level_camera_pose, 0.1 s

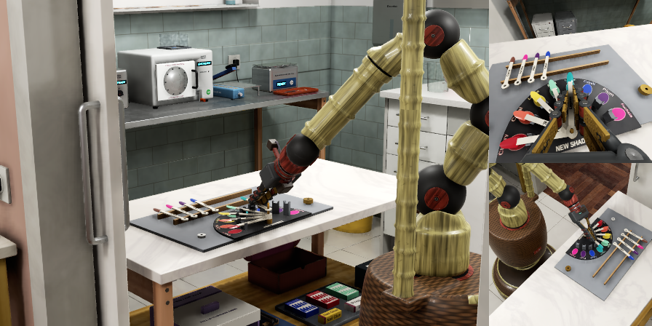R 27 581 1953, -41 64 65, 85 0 53, 10. Camera 648, 0 24 97, 100 1 0
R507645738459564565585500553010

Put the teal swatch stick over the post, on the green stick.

R507648738459564565585500553006
